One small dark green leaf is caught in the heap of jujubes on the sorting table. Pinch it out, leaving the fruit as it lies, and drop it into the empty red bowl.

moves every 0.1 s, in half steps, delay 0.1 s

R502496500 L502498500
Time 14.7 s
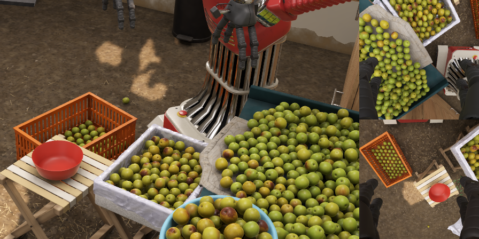C534 R467687668500600500543500410126t518426647i518574647m482574647r482426647e448640747 L551674597500600500457500590126t518574647i518426647m482426647r482574647e632621612

L507504492500502498500t500496500i500504500m500504500r500496500
L515514479500506498500t500493500i500508500m500508500r500493500
R500498502 L526526462502512496500t500490500i500510500m500510500r500490500
L537538448502516492500t500490500i500510500m500510500r500490500
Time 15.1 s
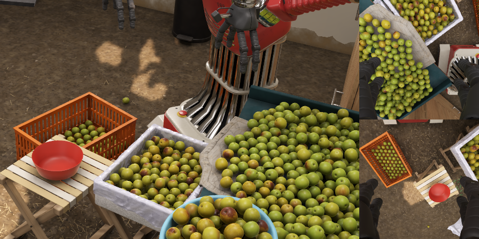C534 R467686668500600500543500410126t518426647i518574647m482574647r482426647e448640747 L554678593502600501461500592117t518567647i518434647m482434647r482567647e633624610

L542546439501518490500t500491500i500510500m500510500r500489500
L544546437501518490500t500493500i500511500m500511500r500489500
L544546437501520490500t500495500i500511500m500511500r500489500
L542546437501520490500t500495500i500511500m500511500r500489500
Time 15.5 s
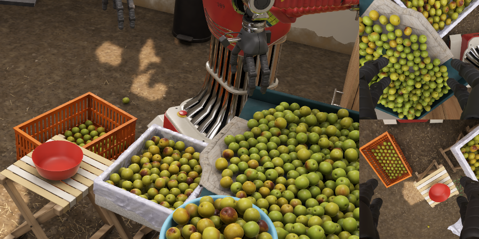C534 R467686668500600500543500410126t518426647i518574647m482574647r482426647e448640747 L563687580508600502473500596097t518557647i518445647m482445647r482555647e634628609

L542546439501518490500t500494500i500511500m500511500r500489500
L542546439501518490500t500493500i500511500m500511500r500489500
L540544441501518490500t500492500i500512500m500512500r500488500
L537538448500516492500t500491500i500512500m500512500r500488500
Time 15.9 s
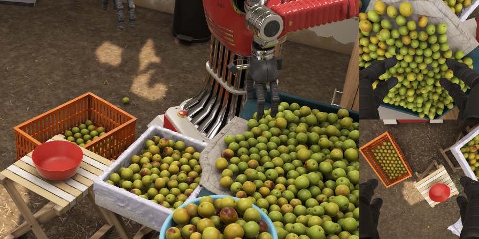C534 R467686668500600500543500410126t518426647i518574647m482574647r482426647e448640747 L572698566516599502487500599076t518550647i518458647m482458647r482542647e634631606

L529530458500512494500t500491500i500512500m500512500r500488500
L520520471500510496500t500491500i500512500m500512500r500488500
L511510483t500491500i500512500m500512500r500488500
Lt500490500i500512500m500512500r500488500
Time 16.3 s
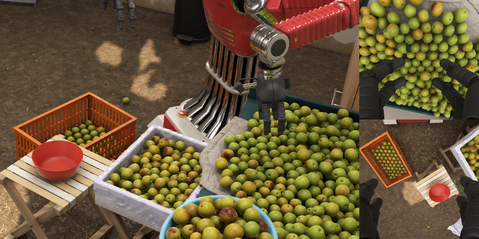C534 R467687668500600500543500410126t518426647i518574647m482574647r482426647e448640747 L578705558520598501496500600048t518538647i518473647m482473647r482527647e632634603

L502498500t500490500i500512500m500512500r500488500
Lt500489500i500506500m500506500r500494500
Lt500489500i500506500m500506500r500494500
L502496502t500489500
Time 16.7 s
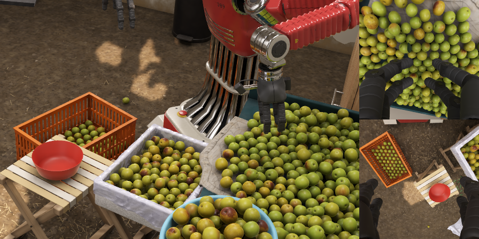C534 R467687668500600500543500410126t518426647i518574647m482574647r482426647e448640747 L578705558520598501496500600027t518526647i518483647m482483647r482517647e632634603

Lt500497499i500502499m500502499r500498499
L504494502t500490496i500515494m500515494r500485494
Lt500497500i500501500m500501500r500499500
Lt500497501i500498501m500498501r500502501
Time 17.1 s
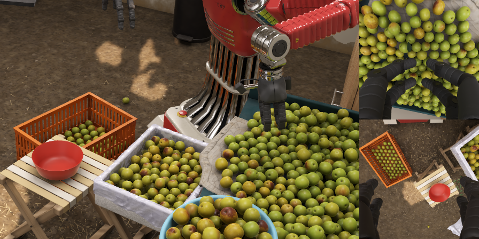C534 R467687668500600500543500410126t518426647i518574647m482574647r482426647e448640747 L578704558520598501496500600009t518516645i518491644m482491644r482509644e633633604

L500496502i500495502m500495502r500505502
Lt500499501i500496501m500496501r500504501
Lt500499500
L502502500500494498500
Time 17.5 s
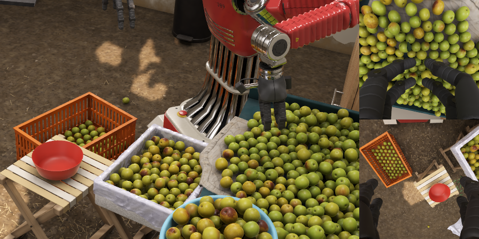C534 R467687668500600500543500410126t518426647i518574647m482574647r482426647e448640747 L578704558520598501496500600012t518515647i518486646m482486646r482514646e633633604

L502506498498488496500
L504510496498478494500
L504514494496470492500
L504516494496468492500
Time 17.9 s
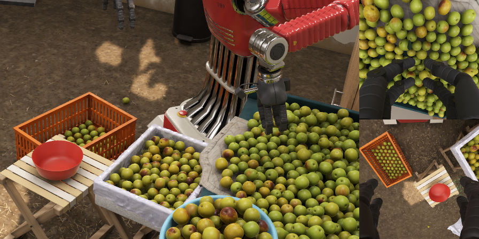C534 R467687668500600500543500410126t518426647i518574647m482574647r482426647e448640747 L579707557525597502480503598012t518514647i518486647m482486647r482514647e630633602

L502516494496466492500
L502516496496466492500
L504516496496466492500e489514485
L504516496496466492500
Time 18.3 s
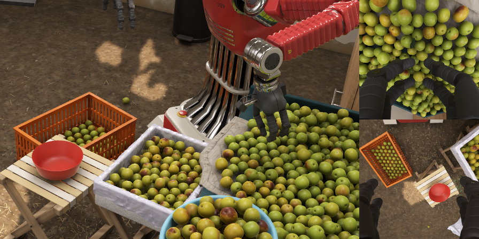C534 R467686668500600500543500410126t518426647i518574647m482574647r482426647e448640747 L579711556529596506459507591013t518514647i518486647m482486647r482514647e628634599

L504516496496468492500
L502516496496466492500
L502514496496466492500
R502496500 L504514496496468492500
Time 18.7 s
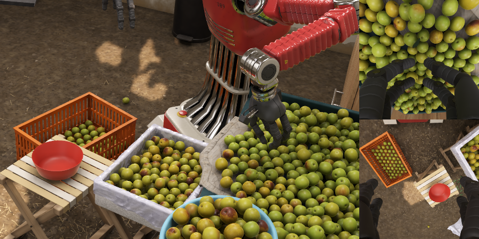C534 R467687668500600500543500410126t518426647i518574647m482574647r482426647e448640747 L579715555532594511437513577013t518514647i518486647m482486647r482514647e625637596

L502516496496468492500
L502516496494468492500
L502514498494466492500
L502514498496466492500
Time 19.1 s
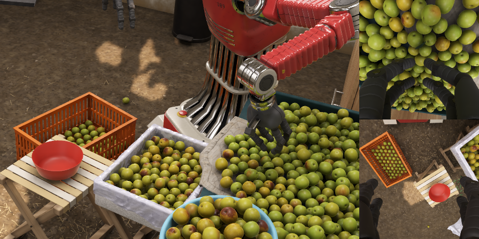C534 R467686668500600500543500410126t518426647i518574647m482574647r482426647e448640747 L580719554535592516421520558013t518514647i518486647m482486647r482514647e622640593

L502514498496468492500
L502516498496466492500
L502514498496466492500
L502512498496470492500
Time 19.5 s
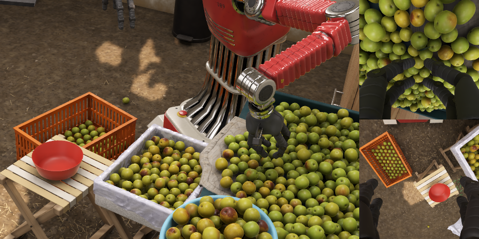C534 R467686668500600500543500410126t518426647i518574647m482574647r482426647e448640747 L580722554535591522410527535013t518514647i518486647m482486647r482514647e620643591

L502510500496474494500
L502510500498480496500
L502510502498486498500
L500506502
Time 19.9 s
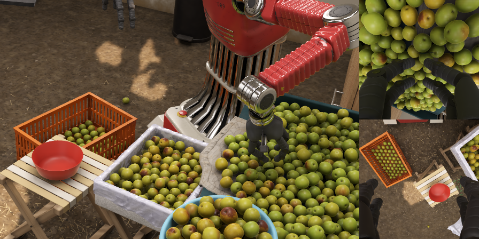C534 R467686668500600500543500410126t518426647i518574647m482574647r482426647e448640747 L580725554535590526407531518013t518514647i518486647m482486647r482514647e619646589

L500500500
L500498500500500500500
hold
hold
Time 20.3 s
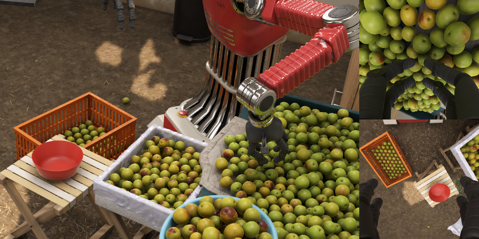C534 R467686668500600500543500410126t518426647i518574647m482574647r482426647e448640747 L580726554535590526406531516013t518514647i518486647m482486647r482514647e619646589

L502498500
hold
L502500498
hold
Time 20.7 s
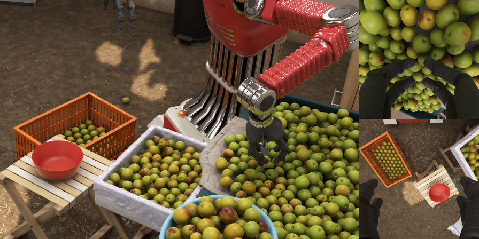C534 R467686668500600500543500410126t518426647i518574647m482574647r482426647e448640747 L580726554535590526406531516013t518514647i518486647m482486647r482514647e619646589

L500498500
hold
hold
L502504502500504502500
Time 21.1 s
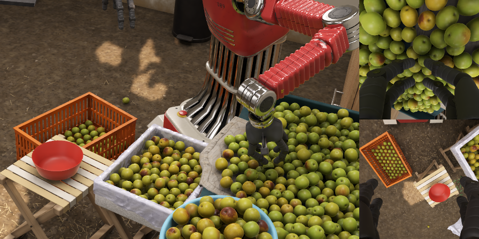C534 R467686668500600500543500410126t518426647i518574647m482574647r482426647e448640747 L580726553535590526406531516013t518514647i518486647m482486647r482514647e618647589

L502510502500510504500
L504510500500512504500
L504510500500510504500
L504508500500504504500
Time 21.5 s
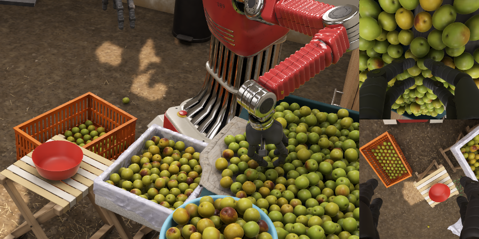C534 R467686668500600500543500410126t518426647i518574647m482574647r482426647e448640747 L581729553534591524407529522013t518514647i518486647m482486647r482514647e619647589

L504502500
L504500498500498502500
L502502498
L502502498500498502500
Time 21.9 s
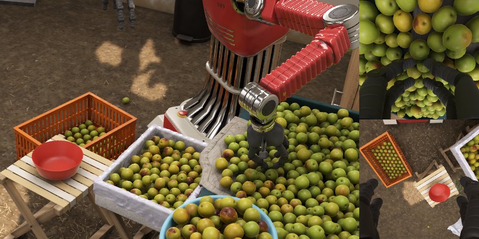C534 R467686668500600500543500410126t518426647i518574647m482574647r482426647e448640747 L581730553533591525406527523013t518514647i518486647m482486647r482514647e619646589

L502502498500498504500
hold
hold
L504498502503490510500
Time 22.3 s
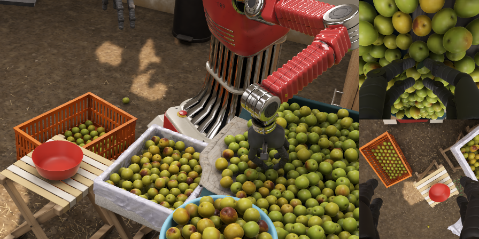C534 R467686668500600500543500410126t518426647i518574647m482574647r482426647e448640747 L581731553531592525406526522013t518514647i518486647m482486647r482514647e619646590

L506498504503478520500
L508498503504474526500
L506500506504474526500
L506500506502474526500
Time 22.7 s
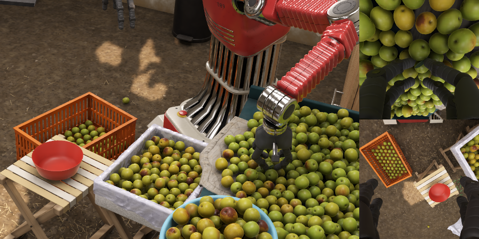C534 R467686668500600500543500410126t518426647i518574647m482574647r482426647e448640747 L582731553513594531401511507013t518514647i518485647m482486647r482514647e622643592

L506500506499476524500
L504500506499480518500
L500498508499486510500
L498496506
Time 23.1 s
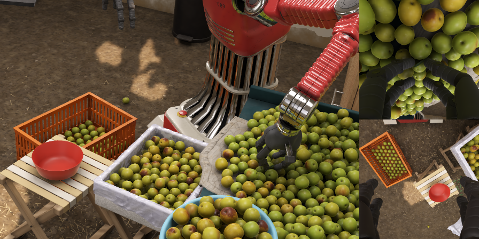C534 R467686668500600500543500410126t518426647i518574647m482574647r482426647e448640747 L582732555493595531401495491013t518515647i518485647m482486647r482514647e627640597

hold
hold
hold
hold
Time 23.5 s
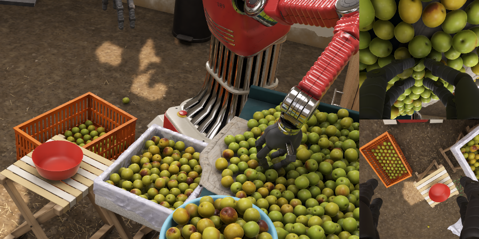C534 R467686668500600500543500410126t518426647i518574647m482574647r482426647e448640747 L581732555492595531401495489013t518514647i518485647m482486647r482514647e628639597

hold
hold
L500496502
hold
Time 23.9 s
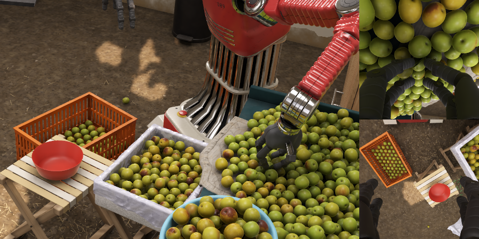C534 R467686668500600500543500410126t518426647i518574647m482574647r482426647e448640747 L581732555492595531401495489013t518514647i518485647m482486647r482514647e628639597

L500498500
L500498500
hold
Lt500498500i500503500m500502500r500498500
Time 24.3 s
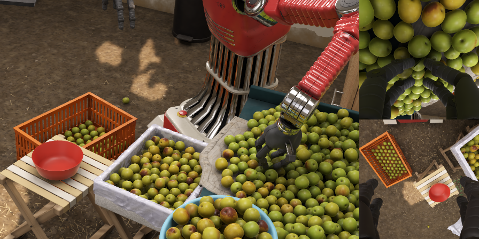C534 R467686668500600500543500410126t518426647i518574647m482574647r482426647e448640747 L581732555492595531401495489013t518514647i518485647m482486647r482514647e628639597

Lt500495500i500505500m500505500r500495500
Li500505500
Lt500495500i500505500m500505500r500495500
Lt500501500i500506500m500505500r500495500
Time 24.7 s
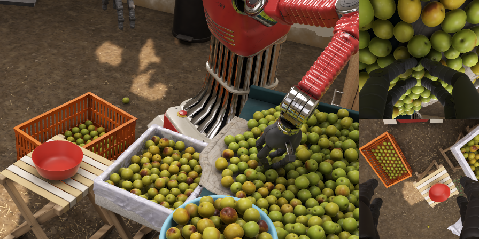C534 R467686668500600500543500410126t518426647i518574647m482574647r482426647e448640747 L581732555492595531401495489005t518510647i518489647m482490647r482510647e628639597

Li500500499m500505500r500495500
Lt500497499i500503499m500502499r500498499
Lt500493498i500507497m500506497r500494497
Li500506498m500504497r500496497
